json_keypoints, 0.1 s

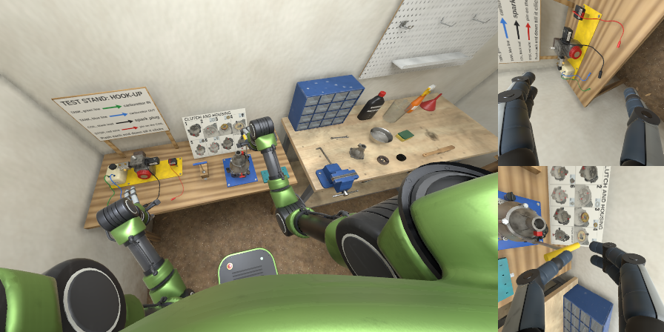R 658 -116 1198, 78 20 -59, 57 15 81, 25, tips 0 -22 146, 12 21 147, -12 21 147. L 425 385 1148, 69 33 -65, -58 -28 -76, 126, tips 0 75 145, 12 -74 147, -12 -74 147. Base. Head -12 58. Camera 100 -14 1834, 52 -11 -85, -21 -98 0
{"right": {"points": [564.0, -140.1, 1268.3, 644.8, -119.1, 1179.2, 670.7, -112.2, 1215.8], "thumb": [0.0, -21.6, 145.5], "index": [11.5, 20.6, 146.8], "middle": [-11.5, 21.1, 146.5]}, "left": {"points": [342.5, 345.7, 1225.1, 382.6, 364.7, 1091.9, 467.7, 405.5, 1203.4], "thumb": [0.0, 75.2, 145.4], "index": [11.5, -74.1, 146.5], "middle": [-11.5, -74.1, 146.5]}, "base": [0.0, 0.0, 0.000], "head": [-0.208, 1.014]}

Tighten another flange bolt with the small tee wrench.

{"right": {"points": [592.3, -200.9, 1268.6, 647.9, -138.8, 1179.3, 665.8, -118.7, 1216.1], "thumb": [0.0, -21.9, 145.6], "index": [11.5, 21.4, 146.8], "middle": [-11.5, 21.3, 146.4]}, "left": {"points": [342.8, 345.7, 1225.1, 382.9, 364.7, 1091.8, 468.0, 405.6, 1203.3]}, "base": [0.0, 0.2, 0.000]}
